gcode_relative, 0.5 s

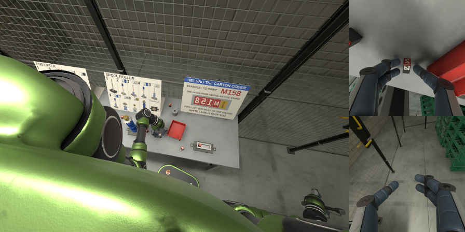R 336 -684 154, 40 -71 -58, -90 -42 -11, 35, tips 0 -26 146, 12 25 147, -12 26 147. L 330 262 25, -22 -17 -96, 61 -80 0, 26, tips 0 22 145, 12 -22 146, -12 -21 146. Base. Head 26 63. Camera 88 27 952, 41 20 -89, 44 -90 0

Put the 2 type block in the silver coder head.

T1 G91 G1 X0.0 Y0.0 Z0.0 A0.0 B0.0 C0.0 S34.7
T2 G91 G1 X-0.3 Y0.0 Z-0.7 A0.0 B0.0 C0.0 S15.2
T2 M100 (thumb) 0.0 -5.6 0.0
T2 M100 (index) 0.0 5.6 0.7
T2 M100 (middle) 0.0 5.8 0.7
